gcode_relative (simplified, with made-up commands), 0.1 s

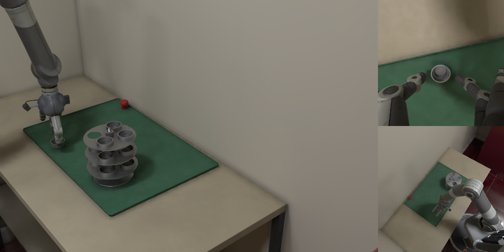R 393 251 64, 0 2 -100, -26 97 2, 68, tips 0 -47 176, 30 125 157, 0 44 178, -30 123 159. Base. Camera 653 -1401 999, 13 86 -49, 99 -15 0

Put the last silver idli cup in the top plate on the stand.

G91 G1 X0.4 Y-0.1 Z-5.4 A0.0 B0.0 C0.0 S57.7
